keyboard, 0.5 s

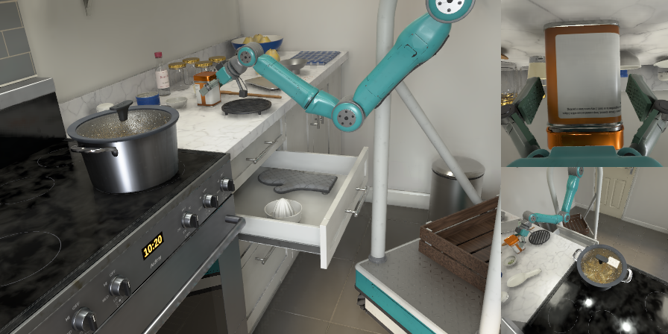R -190 414 1708, -72 57 39, -47 0 -88, 96. Camera 1385, -3 40 92, 100 8 0

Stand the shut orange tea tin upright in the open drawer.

> f1 x33
